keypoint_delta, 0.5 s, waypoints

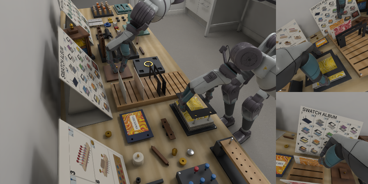R -91 514 721, 2 95 -30, -100 -1 -8, 0, tips 22 45 153, 25 71 155, 9 54 93. L 230 567 558, -4 100 7, 95 1 32, 97, tips 21 0 154, 30 -119 155, 6 -116 155. Base. Camera 650, 0 67 74, 100 1 0

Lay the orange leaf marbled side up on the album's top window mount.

R501525500502500501493500500t500500500i500499500m500500500 L502516492482496512510499522t501485502i500509502m500505500 B500500500
